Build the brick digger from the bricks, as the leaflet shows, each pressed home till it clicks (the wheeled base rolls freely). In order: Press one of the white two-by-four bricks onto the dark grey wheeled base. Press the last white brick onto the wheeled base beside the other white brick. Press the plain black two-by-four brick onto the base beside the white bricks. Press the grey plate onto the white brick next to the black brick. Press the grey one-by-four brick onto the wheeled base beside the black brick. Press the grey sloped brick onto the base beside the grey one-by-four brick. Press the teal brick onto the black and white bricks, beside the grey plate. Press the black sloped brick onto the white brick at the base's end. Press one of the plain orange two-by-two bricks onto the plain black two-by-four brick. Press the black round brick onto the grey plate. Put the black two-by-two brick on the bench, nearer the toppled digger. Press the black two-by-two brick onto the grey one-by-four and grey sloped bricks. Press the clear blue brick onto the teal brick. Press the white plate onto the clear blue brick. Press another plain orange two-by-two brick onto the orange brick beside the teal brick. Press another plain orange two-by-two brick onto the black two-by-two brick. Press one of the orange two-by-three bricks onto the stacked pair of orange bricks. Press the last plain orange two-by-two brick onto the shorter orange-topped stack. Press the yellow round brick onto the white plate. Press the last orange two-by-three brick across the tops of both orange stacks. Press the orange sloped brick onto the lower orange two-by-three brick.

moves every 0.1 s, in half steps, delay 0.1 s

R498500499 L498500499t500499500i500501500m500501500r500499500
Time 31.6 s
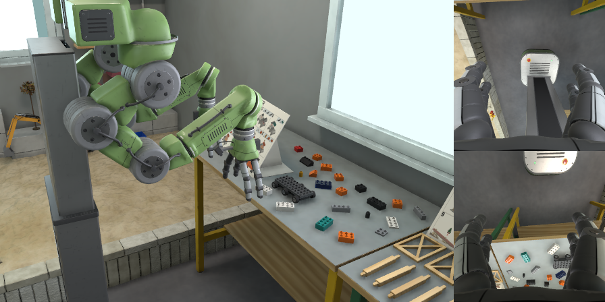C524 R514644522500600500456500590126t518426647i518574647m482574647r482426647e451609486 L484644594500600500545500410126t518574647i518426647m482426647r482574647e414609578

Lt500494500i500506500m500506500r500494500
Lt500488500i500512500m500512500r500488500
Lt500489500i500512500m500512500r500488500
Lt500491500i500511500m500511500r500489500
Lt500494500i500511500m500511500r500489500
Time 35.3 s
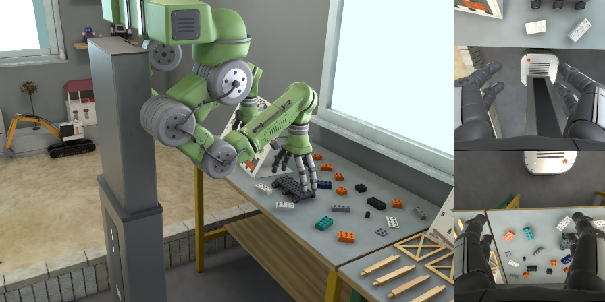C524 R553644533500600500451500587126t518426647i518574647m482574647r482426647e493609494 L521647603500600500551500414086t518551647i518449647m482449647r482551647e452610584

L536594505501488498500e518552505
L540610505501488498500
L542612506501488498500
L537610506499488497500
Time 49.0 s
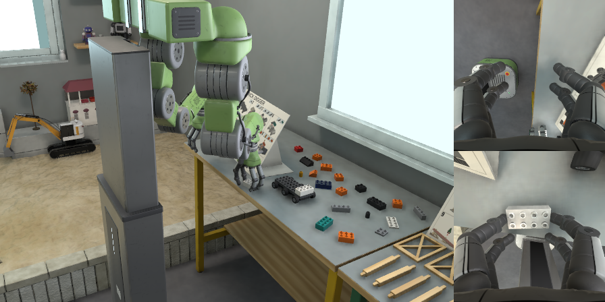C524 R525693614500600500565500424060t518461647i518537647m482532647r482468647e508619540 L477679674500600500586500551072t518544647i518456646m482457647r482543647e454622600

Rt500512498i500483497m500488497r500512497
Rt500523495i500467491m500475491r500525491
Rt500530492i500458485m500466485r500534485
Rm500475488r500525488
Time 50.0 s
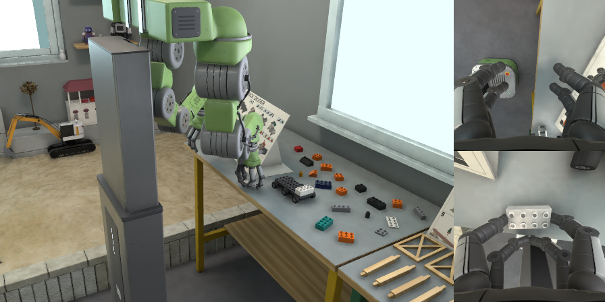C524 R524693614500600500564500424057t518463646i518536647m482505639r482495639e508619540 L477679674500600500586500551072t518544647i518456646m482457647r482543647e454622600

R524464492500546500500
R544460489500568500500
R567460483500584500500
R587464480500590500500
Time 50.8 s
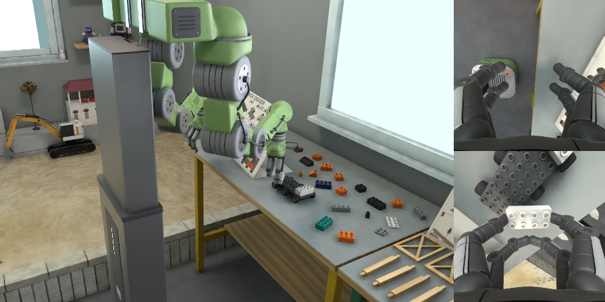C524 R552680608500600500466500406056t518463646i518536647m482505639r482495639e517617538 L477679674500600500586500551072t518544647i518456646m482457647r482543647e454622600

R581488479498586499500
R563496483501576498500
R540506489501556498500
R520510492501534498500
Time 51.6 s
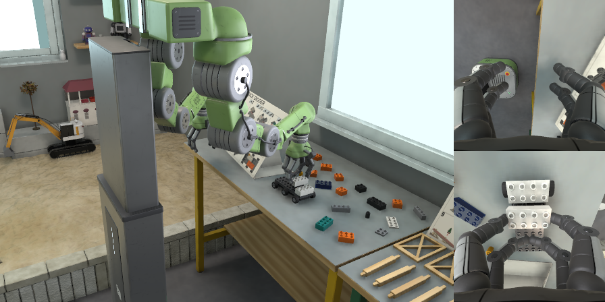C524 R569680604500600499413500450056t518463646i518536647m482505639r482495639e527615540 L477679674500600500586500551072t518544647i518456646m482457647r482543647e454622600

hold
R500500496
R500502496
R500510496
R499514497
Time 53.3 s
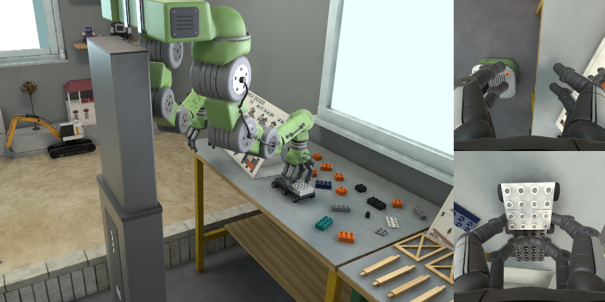C524 R569686604502600500414501450056t518463646i518536646m482505639r482495639e526617540 L476679674500600500586499551072t518544647i518456646m482457647r482543647e454622600

hold
hold
hold
hold
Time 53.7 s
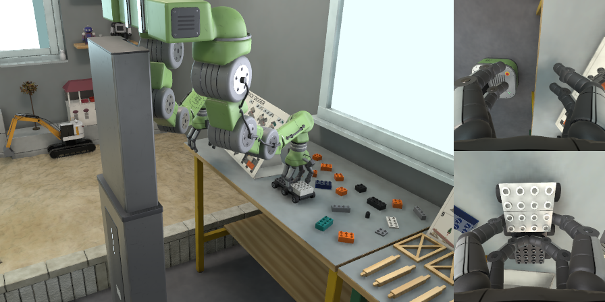C524 R569688604502600500414501450056t518463646i518536646m482505639r482494639e526618540 L476679674500600500586500551072t518544647i518456646m482457647r482543647e454622600

hold
R497508494t500525494i500465490m500490495r500510495 L480498499
R499500497t500509499i500487499m500497499r500503499 L454498497
R499498497t500499500i500500501m500501500r500499500 L423498496
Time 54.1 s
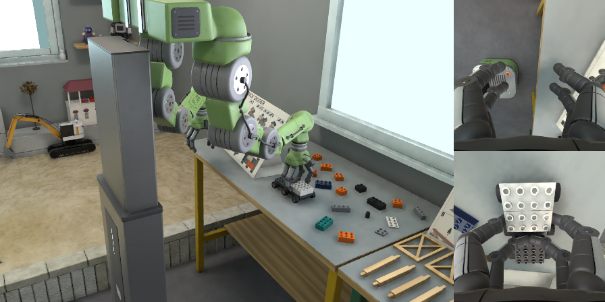C524 R570688604501600499414500450057t518463646i518536646m482505640r482494640e526617540 L474679674500600500586500551072t518544647i518456646m482457647r482543647e454622600

R499498497i500501500m500501500r500499500 L401498496
Rt500498500m500501500r500498500 L390498495
R499494497t500498500i500501500m500502500r500498500 L395498495
R500476496500496500500t500495500i500504500m500508502r500492502 L417500495
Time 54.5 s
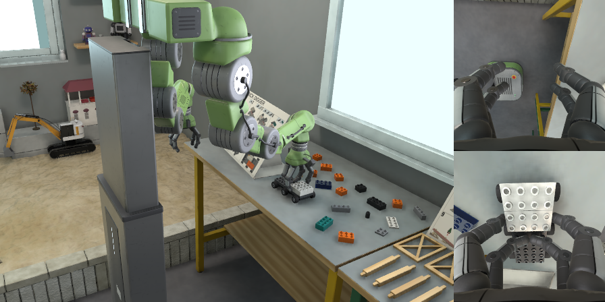C524 R569687604500600499413500450062t518460646i518538647m482507640r482492640e527617540 L454679673501600500586499551072t518544647i518456646m482457647r482543647e450622596

R502456492500488500500t500488500i500511500m500524505r500476505 L443500497
R513440471500462500500t500485500i500515500m500536506r500464506 L471498499
R528436442500434500500t500488500i500513500m500534504r500467504
R542454414500418500500t500495500i500506499m500523501r500478501
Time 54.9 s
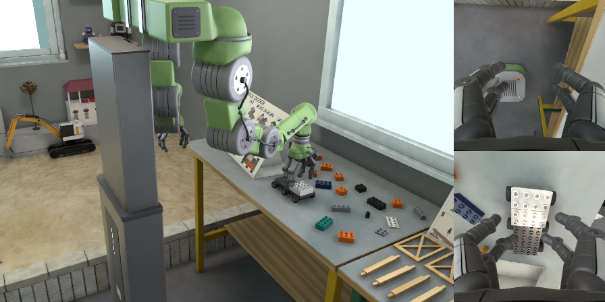C524 R571678601501600500424500435087t518447647i518550647m482534646r482466646e526616538 L444679673501600500586499551072t518544647i518456646m482457647r482543647e448621596

R552480394500416500500t500501500i500500499r500489500
R555502384497420501500t500503500i500498500m500505500
R557514385497424501500t500504500i500498500
R556522387498426499500t500503500
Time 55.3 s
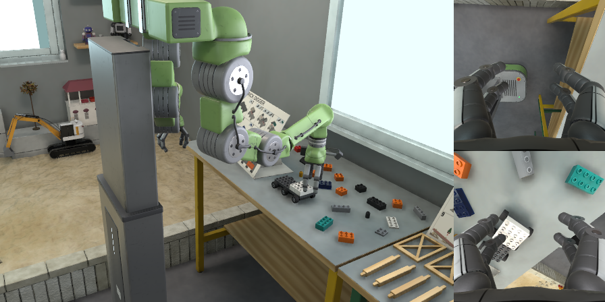C524 R582674579501600500473500404090t518446646i518552646m482550646r482450647e526616527 L444679673500600500586500551072t518544647i518456646m482457647r482543647e449621596

R554528391498424499500r500499500
R551532398498424499500
R544532410498426499500
R530530437498442499500
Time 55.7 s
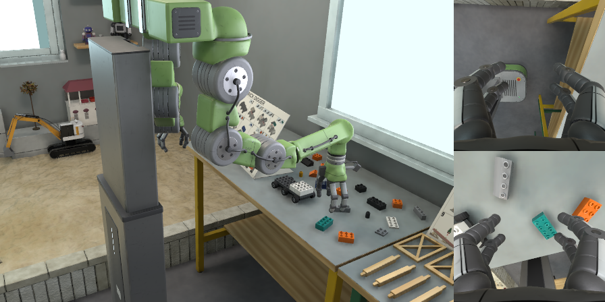C524 R593680558500600500526500404087t518448646i518551646m482551647r482450647e528617517 L444679673500600500586500551072t518544647i518456646m482457647r482543647e449621596

R514524464500462500500
R505512487500482500500
R500504496498494499500
hold
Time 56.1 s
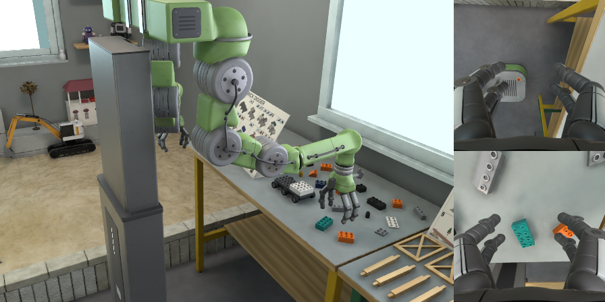C524 R596684551500600500549500413086t518448646i518551646m482551647r482449647e529618514 L444679673500600500586500551072t518544647i518456646m482457647r482543647e449621596

hold
R498498499 B501500500
B506500500
B515501501
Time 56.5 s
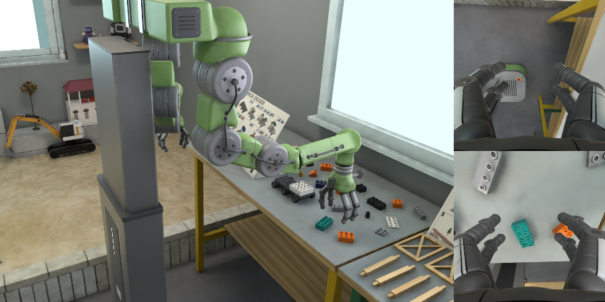C524 R596684551500600500549500413086t518448646i518551646m482551647r482449647e529618514 L444679673500600500586500551072t518544647i518456646m482457647r482543647e449621596

B527503501
B538504501
B546505501
B551505502
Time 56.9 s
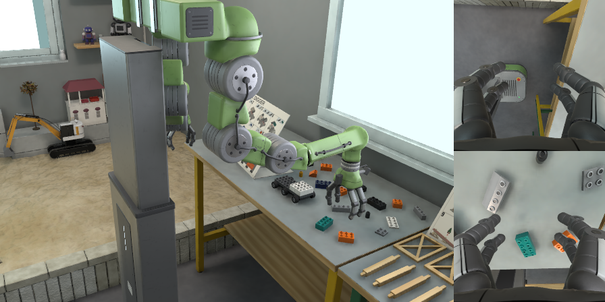C524 R606684558501600500549500413086t518448646i518551646m482551647r482449647e537618520 L453678680501600500586499551072t518544647i518456646m482457647r482543647e457621602

B555506502
B555506502
B552505502
L496498495 B548504502
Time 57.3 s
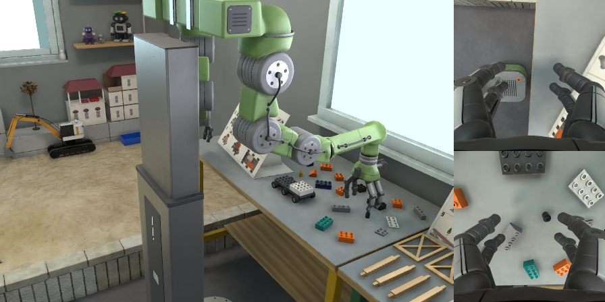C524 R625685573500600500549500413086t518448646i518551646m482551647r482449647e555618534 L472679694500600500586500551072t518544647i518456646m482457647r482543647e474621615

L496498495500500500500 B541504502
B531504501
B521502501
hold
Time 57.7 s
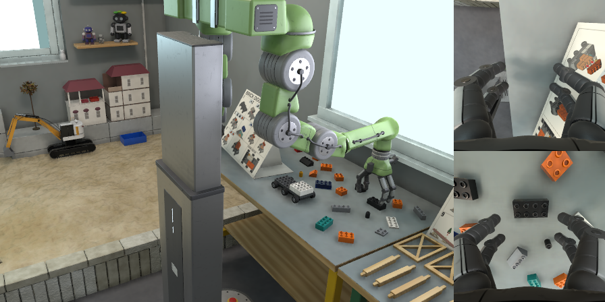C524 R638685583500600499550500413086t518448646i518551646m482551647r482449647e569618544 L484679703500600500586500552072t518544647i518456646m482457647r482543647e488621625

hold
hold
R497508489 B501500500
R499522488
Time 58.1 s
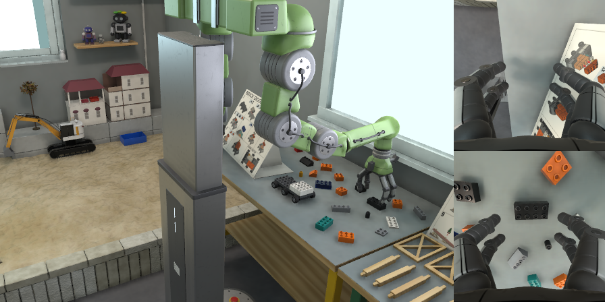C524 R638684583501600500550500413086t518448646i518551646m482551647r482449647e571618545 L484678703500600500586500552072t518544647i518456646m482457647r482543647e490621626

R503520495
R503508499
hold
hold
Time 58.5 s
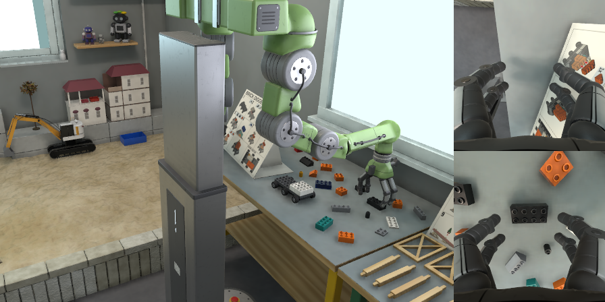C524 R639688583500600500550500413086t518448646i518551646m482551647r482449647e571619545 L485679704500600500586500552072t518544647i518456646m482457647r482543647e490621627

hold
hold
R501500498
hold
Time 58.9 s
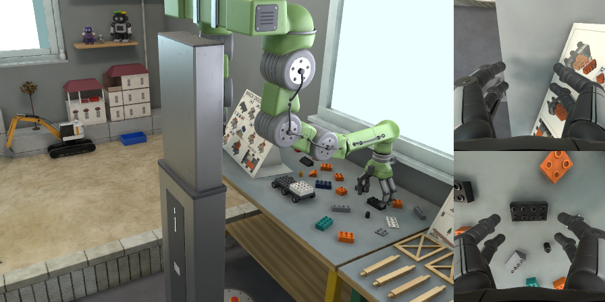C524 R638687582500600500550500413086t518448646i518551646m482551647r482449647e571619545 L484679703500600500586500552072t518544647i518456646m482457647r482543647e490621627

hold
R496498498
hold
hold
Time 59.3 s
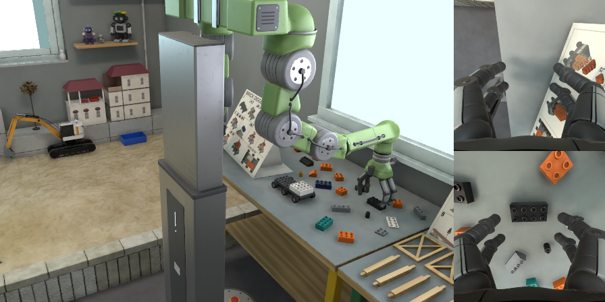C524 R638687582500600500550500413086t518448646i518551646m482551647r482449647e571619545 L485679703500600500586500552072t518544647i518456646m482457647r482543647e490621627

R499510497502500501500t500506500i500494500m500494500r500506500
R499522497t500511500i500488500m500489500r500511500
R499528497t500511500i500488500m500488500r500512500
R498524499t500508500i500488500m500488500r500512500
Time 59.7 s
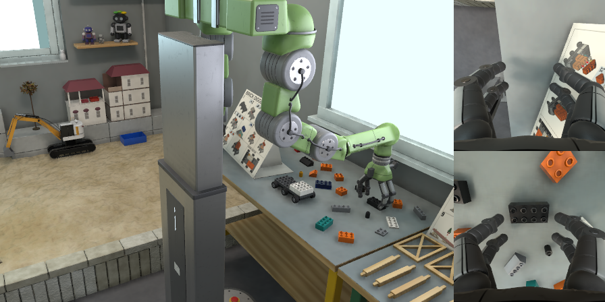C524 R638690582500600500550500413072t518456647i518544646m482544647r482456647e571620545 L485679703500600500586500552072t518544647i518456646m482457647r482543647e490621627

R498516499t500505500i500488500m500488500r500512500
R498508499t500506500i500488500m500488500r500512500
Rt500499500i500501500m500488500r500512500
Rt500506500i500492499m500494499r500506499
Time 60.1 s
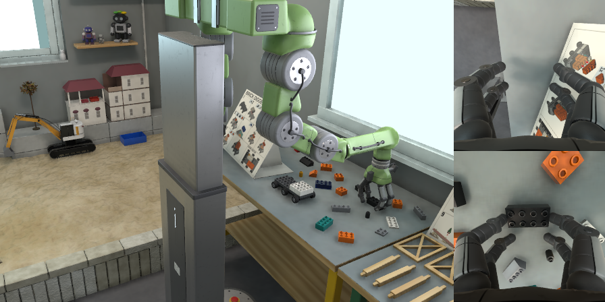C524 R638693582500600500550500413060t518461647i518536647m482530647r482470647e571621545 L485679703500600500586500552072t518544647i518456646m482457647r482543647e490621627

Rt500517497i500476494m500482494r500518494
Rt500528493i500461487m500471487r500529487
R499500497t500529492i500459485m500471487r500529487
Rt500533490i500455483m500479490r500521490
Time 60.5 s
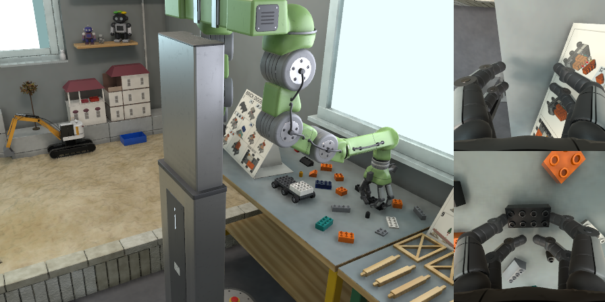C524 R638693582500600500550500413057t518462646i518536646m482507639r482493639e571621545 L485679703500600500586500552072t518544647i518456646m482457647r482543647e490621627

Rm500488495r500513495
Rm500488495
hold
R498496499500502500500
R493482501500512500500
R481466506500528500500
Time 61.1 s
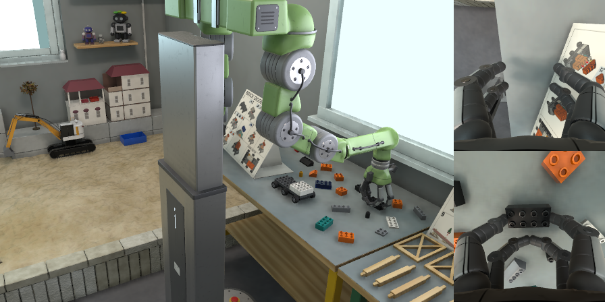C524 R638693582500600500550500413057t518463646i518535646m482506640r482495640e571621545 L485679703500600500586500552072t518544647i518456646m482457647r482543647e490621627

R449456518500548500500
R418454531502564501500
R396460537502568501500
R387464542499564502500
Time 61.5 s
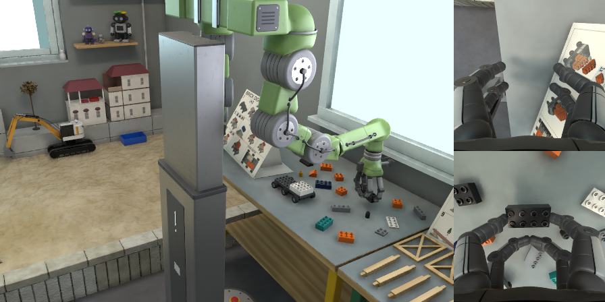C524 R628685586500600501520501402057t518463646i518535646m482506640r482495640e564621543 L485679703500600500586500552072t518544647i518456646m482457647r482543647e490621627

R382470546499560502500
R382474546501558503500
R382478546501558503500
R381480545500558504500
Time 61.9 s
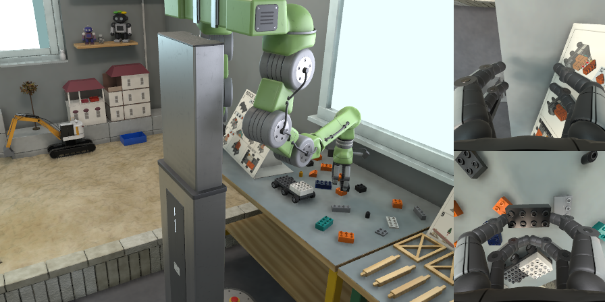C524 R605679595501600501477501403056t518463646i518535646m482506640r482495640e551623539 L485679703500600500586500552072t518544647i518456646m482457647r482543647e490621627

R381484545500558504500
R381486545501560503500
R386494543501566503500
R398504538501566503500
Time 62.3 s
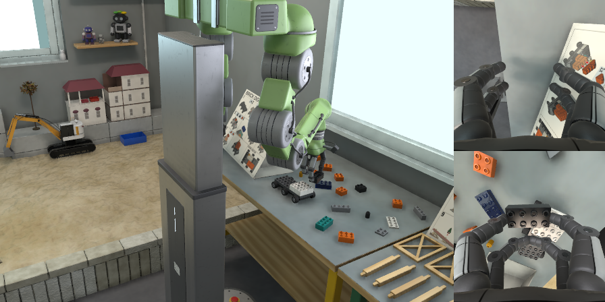C524 R581675605501600500439501421056t518463646i518535646m482506640r482495640e546625537 L485679703500600500586500552072t518544647i518456646m482457647r482543647e490621627

R430518526501550503500
R464526512501532503500
R487520502
hold
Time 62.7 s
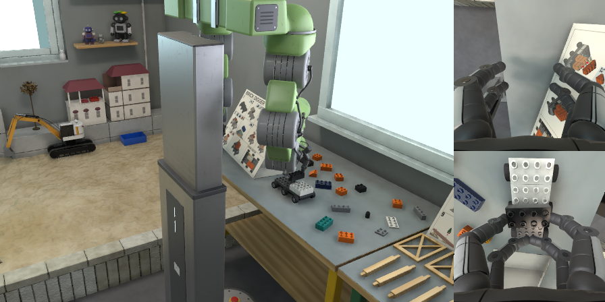C524 R566678611501600500414501448056t518463646i518536646m482506640r482495640e544628538 L485679704500600500586500552072t518544647i518456646m482457647r482543647e490621627

R499500497502500501500
hold
hold
R499502502
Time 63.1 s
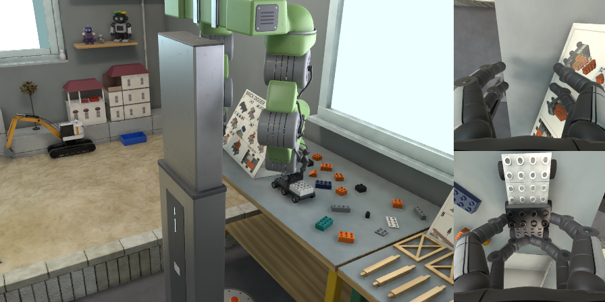C524 R565679611500600501413500450056t518463646i518536646m482506640r482495640e544628538 L485679703500600500586500552072t518544647i518456646m482457647r482543647e490621627

R498504504500502500500
R497512501
R498518499
R499518497
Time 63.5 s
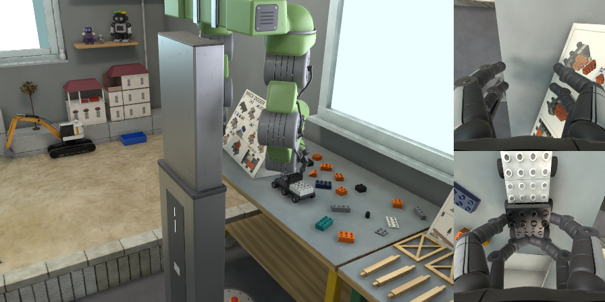C524 R565680612500600500413500451056t518463646i518535646m482506640r482495640e544629538 L485679704500600500586500552072t518544647i518456646m482457647r482543647e490621627

R500514496
R500510496
R501506498
R501504498
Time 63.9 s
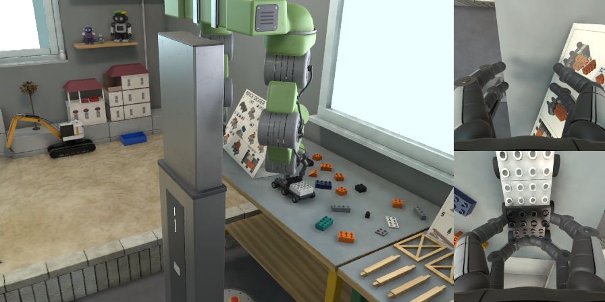C524 R565684612500600500413500451056t518463646i518535646m482506640r482495640e544630538 L485679703500600500586500552072t518544647i518456646m482457647r482543647e490621627

R499506497
R498514495
R497524494
R496532491500500500500
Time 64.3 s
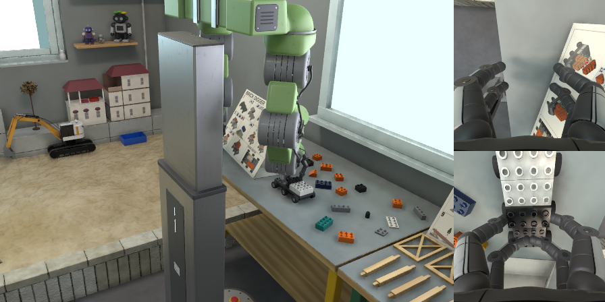C524 R565685612500600501413501451056t518463646i518536646m482506640r482495640e544630538 L485679703500600500586500552072t518544647i518456646m482457647r482543647e490621627

R495538488
R495536488
R496520491
hold
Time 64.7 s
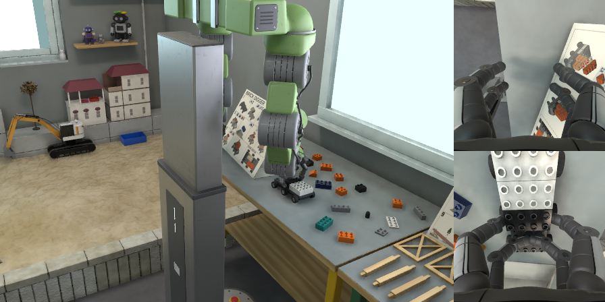C524 R565688612501600501413501451056t518462646i518535646m482506639r482495640e544631537 L484679703500600500586500552072t518544647i518456646m482457647r482543647e490621627

hold
hold
hold
R498508495t500526494i500466490m500490495r500510495
